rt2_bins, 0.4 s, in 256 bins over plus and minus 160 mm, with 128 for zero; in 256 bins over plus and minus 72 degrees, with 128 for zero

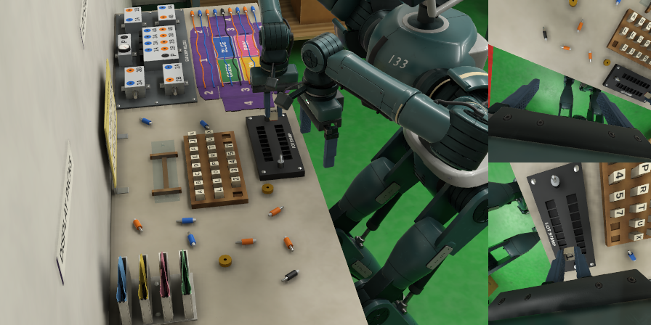R 331 -146 96, 0 0 -100, 98 -18 0, 19. L 360 188 239, 0 0 -100, 0 -100 0, 110. Base. Camera 830 1209 1083, -23 -75 -62, -95 31 -2

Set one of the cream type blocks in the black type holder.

0 110 106 100 128 128 128 254 128 128 128 128 128 128 0 128 128 128
